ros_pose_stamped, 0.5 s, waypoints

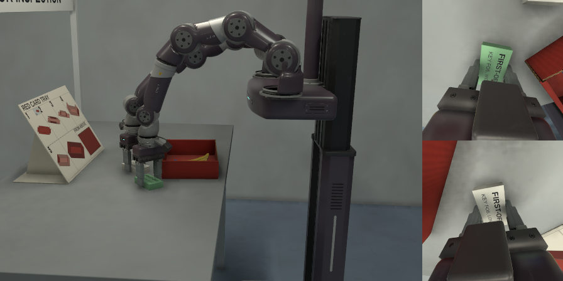R 551 -23 18, 0 -1 -100, 67 74 -1, 54. L 478 130 18, 0 0 -100, -77 -64 0, 54. Base. Camera 241 1696 580, 2 -97 -26, -100 -2 1
right_pose: {position: {x: 0.5508, y: -0.0230, z: 0.0180}, orientation: {x: -0.359, y: -0.933, z: 0.003, w: 0.001}}
right_gripper: {position: 0.0538}
left_pose: {position: {x: 0.4783, y: 0.1303, z: 0.0183}, orientation: {x: -0.905, y: 0.426, z: -0.002, w: 0.001}}
left_gripper: {position: 0.0538}
base: {forward: 0.0000, left: 0.0000, turn_left: 0.000}

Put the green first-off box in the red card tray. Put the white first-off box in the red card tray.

right_pose: {position: {x: 0.5497, y: -0.0231, z: 0.0430}, orientation: {x: -0.359, y: -0.933, z: 0.003, w: 0.001}}
right_gripper: {position: 0.0517}
left_pose: {position: {x: 0.4779, y: 0.1302, z: 0.0519}, orientation: {x: -0.905, y: 0.426, z: -0.003, w: 0.001}}
left_gripper: {position: 0.0518}
